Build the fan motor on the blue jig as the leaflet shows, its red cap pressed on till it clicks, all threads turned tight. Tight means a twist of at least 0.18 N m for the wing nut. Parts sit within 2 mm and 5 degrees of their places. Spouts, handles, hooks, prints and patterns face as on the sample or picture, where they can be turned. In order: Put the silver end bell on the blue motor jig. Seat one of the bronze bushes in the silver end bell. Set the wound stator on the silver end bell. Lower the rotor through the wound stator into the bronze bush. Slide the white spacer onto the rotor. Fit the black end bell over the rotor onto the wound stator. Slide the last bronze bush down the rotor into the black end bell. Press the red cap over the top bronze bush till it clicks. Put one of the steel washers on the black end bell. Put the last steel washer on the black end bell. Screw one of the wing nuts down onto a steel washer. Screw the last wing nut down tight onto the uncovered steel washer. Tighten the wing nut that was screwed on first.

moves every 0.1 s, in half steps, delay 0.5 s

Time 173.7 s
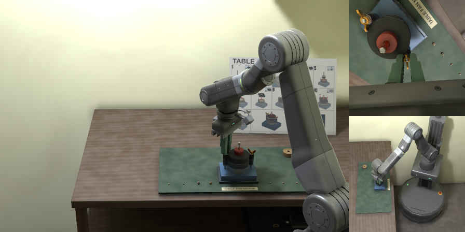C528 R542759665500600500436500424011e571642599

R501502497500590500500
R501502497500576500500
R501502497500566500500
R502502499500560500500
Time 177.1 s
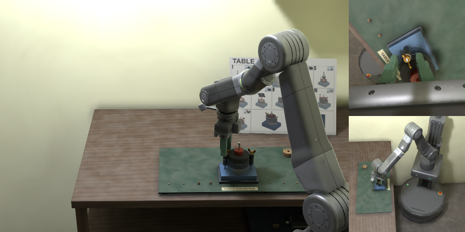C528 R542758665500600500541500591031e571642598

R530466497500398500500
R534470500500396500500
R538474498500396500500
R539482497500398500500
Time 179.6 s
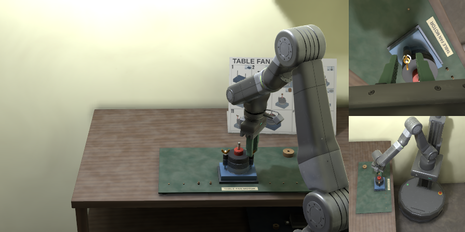C528 R564759665500600500448500414031e581639598

R501498497500604500500
R501498497500590500500
R501498497500574500500
R501498497500562500500
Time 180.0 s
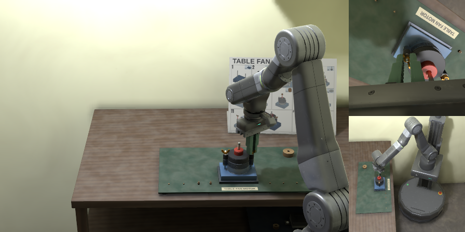C528 R564759665500600500413500451010e581639598

R501498497500556500500
R501498497500554500500
R501498497500550500500
R499498498500538500500
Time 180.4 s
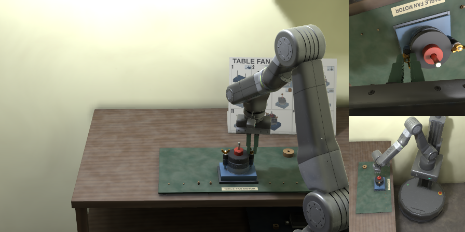C528 R564759665500600500403500522010e581639598

R499498498500526500500
R499498498502520499500
R499498498502518499500
R499498498500518500500
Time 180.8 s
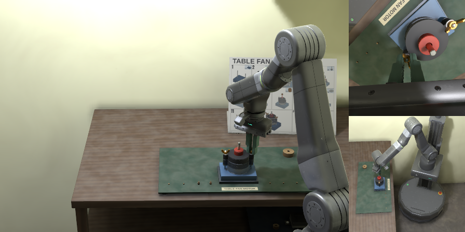C528 R564759665500600500421500562010e581639598

R499498498500518500500
R499498498500518500500
R499498498500520500500
R499498498500520500500
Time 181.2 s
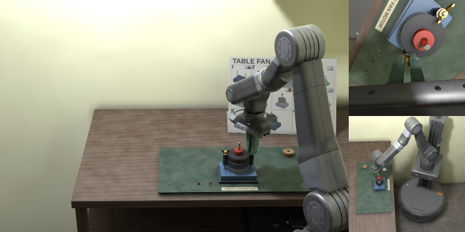C528 R564759665500600500437500577010e581639598

R499498498500518500500
R499498498500518500500
R499498498500520500500
R499498498500520500500
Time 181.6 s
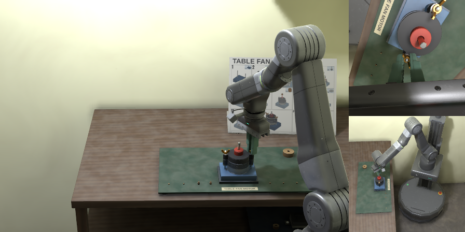C528 R564759665500600500447500585010e580639598

R499498498500518500500
R499498498501518502500
R499498498501520502500
R499498498500520500500
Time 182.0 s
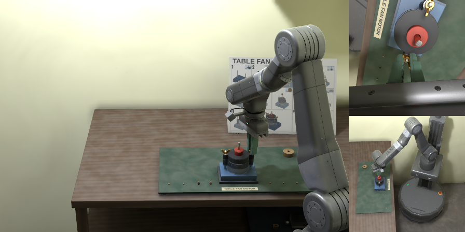C528 R564759665501600500459501591010e580639598

R499498498500522500500
R499498498500534500500
R499498498500544500500
R499498498502538499500
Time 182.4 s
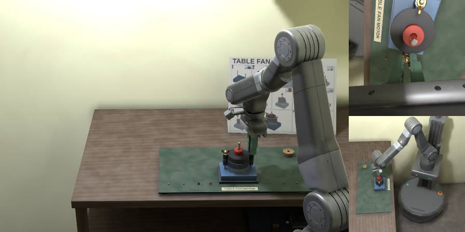C528 R564759665500600500471500596010e580639598

R499498498503528501500
R499498498501522502500
R499498498500520500500
R499498498500520500500
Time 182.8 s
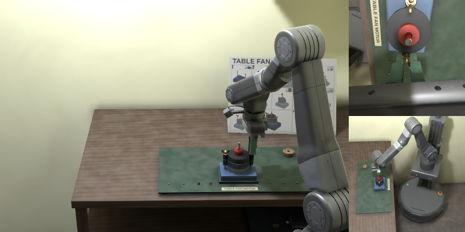C528 R564759665500600499489501599010e580639598

R499498498500522500500
R499498498500534500500
R499498498500544500500
R499498498500534500500
